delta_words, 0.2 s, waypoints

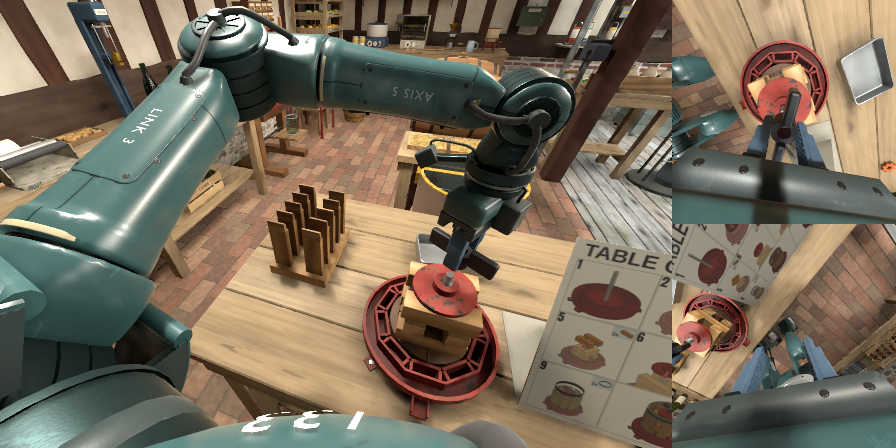R 347 162 31, 1 100 -1, 56 -1 -83, 52. L 185 286 268, 0 100 -1, 79 1 61, 31. Base. Head 29 40. Camera 531, 0 64 76, 100 0 0

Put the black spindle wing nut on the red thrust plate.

R right 0 L right 3 down 7 away 1 ccw 2 close 31 B500500500
